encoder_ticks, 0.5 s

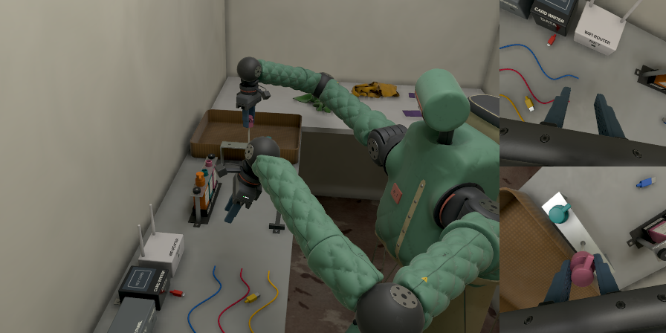R joints -4 92 30 123 106 -110 80, 509 -542 208, 0 0 -100, 70 71 0, 32. L joints 102 36 -82 117 -96 87 -111, 706 12 204, 39 -16 -91, -23 -97 7, 37. Torso joints 476. Camera 916 1032 948, -22 -84 -50, -97 25 0
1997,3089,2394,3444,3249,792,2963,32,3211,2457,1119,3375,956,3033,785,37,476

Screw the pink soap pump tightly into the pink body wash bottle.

1925,3222,2439,3389,3324,872,2378,0,3209,2457,1118,3375,954,3032,785,37,478
